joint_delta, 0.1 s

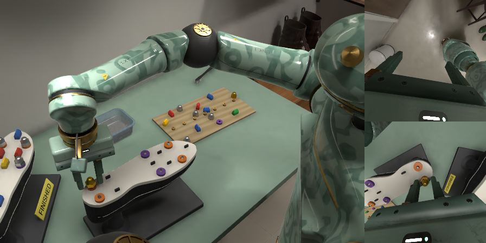R joints 114 0 -100 61 -108 106 -102, 565 22 189, 0 1 -100, 79 62 0, 30. L joints 126 13 70 109 24 116 14, 202 580 300, 0 0 -100, 0 -100 0, 110. Torso joints 259. Base. Camera 273 466 787, 16 -74 -66, -97 -23 2

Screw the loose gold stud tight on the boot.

R506499489499516494348500 B500500500
